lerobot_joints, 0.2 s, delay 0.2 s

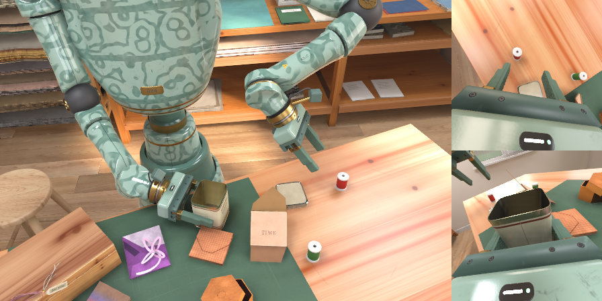R joints 15 -5 -32 64 -97 42 -111, 431 141 39, 35 92 -18, 93 -36 -1, 76. L joints 58 64 -91 126 71 -125 -2, 364 391 117, 26 57 -78, 91 -41 1, 66. Torso joints 378. Camera 1002 176 727, -75 0 -67, 6 100 -6
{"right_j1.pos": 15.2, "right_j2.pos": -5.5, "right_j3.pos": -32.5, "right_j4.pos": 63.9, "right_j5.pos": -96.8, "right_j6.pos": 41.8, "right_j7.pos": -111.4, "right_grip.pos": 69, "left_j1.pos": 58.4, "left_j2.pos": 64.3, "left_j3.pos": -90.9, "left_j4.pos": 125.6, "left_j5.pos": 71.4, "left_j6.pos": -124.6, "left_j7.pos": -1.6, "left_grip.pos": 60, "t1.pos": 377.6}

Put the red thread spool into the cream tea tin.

{"right_j1.pos": 15.2, "right_j2.pos": -5.6, "right_j3.pos": -32.2, "right_j4.pos": 63.4, "right_j5.pos": -96.2, "right_j6.pos": 42.0, "right_j7.pos": -112.6, "right_grip.pos": 60, "left_j1.pos": 54.0, "left_j2.pos": 67.7, "left_j3.pos": -93.4, "left_j4.pos": 121.7, "left_j5.pos": 58.5, "left_j6.pos": -114.3, "left_j7.pos": -7.4, "left_grip.pos": 60, "t1.pos": 377.5}
